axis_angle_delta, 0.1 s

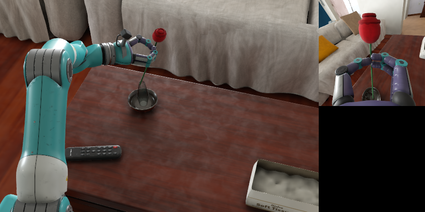R 648 -35 296, 62 -76 -20, -79 -58 -20, 0, tips 0 -8 108, 10 5 109, -10 5 109. Camera -274 -364 1124, 64 22 -74, 30 -95 -2

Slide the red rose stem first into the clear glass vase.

position: 2.9 3.7 0.6; rotation: -0.88 -0.02 0.48 13.5; thumb: 0.0 0.3 -0.2; index: 0.0 -0.2 -0.1; middle: 0.0 -0.3 -0.2
